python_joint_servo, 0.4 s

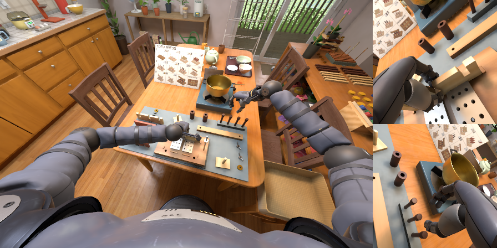R joints 53 43 -53 82 66 -59 -6, 638 -231 183, 0 0 -100, 82 57 0, 34, tips 15 22 125, 24 71 125, 6 71 126, -10 40 66, -21 39 59. L joints 52 30 -87 105 16 -69 75, 500 46 76, 4 -1 -100, -98 18 -4, 15, tips 14 -30 124, 24 -60 126, 6 -61 125, -10 -43 56, -22 -42 51. Torso joints 748. Base. Camera 123 6 700, 59 5 -81, 8 -100 0
right.servo_j([0.929, 0.745, -0.921, 1.429, 1.159, -1.022, -0.111])
right.gripper.move(0.034)
right.move_thumb(0.015, 0.022, 0.125)
right.move_index(0.024, 0.071, 0.125)
right.move_middle(0.006, 0.071, 0.126)
right.move_ring(-0.010, 0.040, 0.066)
right.move_little(-0.021, 0.039, 0.059)
left.servo_j([0.911, 0.529, -1.524, 1.828, 0.283, -1.202, 1.313])
left.gripper.move(0.015)
left.move_thumb(0.014, -0.030, 0.124)
left.move_index(0.024, -0.060, 0.126)
left.move_middle(0.006, -0.061, 0.125)
left.move_ring(-0.010, -0.043, 0.056)
left.move_little(-0.022, -0.042, 0.051)
torso.move(0.748)
base.move(0.000, 0.000, 0.000)

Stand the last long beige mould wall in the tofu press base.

right.move_index(0.023, 0.071, 0.126)
right.move_middle(0.006, 0.072, 0.126)
left.servo_j([0.957, 0.552, -1.482, 1.909, 0.351, -1.276, 1.283])
left.gripper.move(0.033)
left.move_thumb(0.015, -0.023, 0.124)
left.move_index(0.024, -0.071, 0.125)
left.move_middle(0.006, -0.071, 0.125)
left.move_ring(-0.010, -0.041, 0.063)
left.move_little(-0.021, -0.039, 0.057)
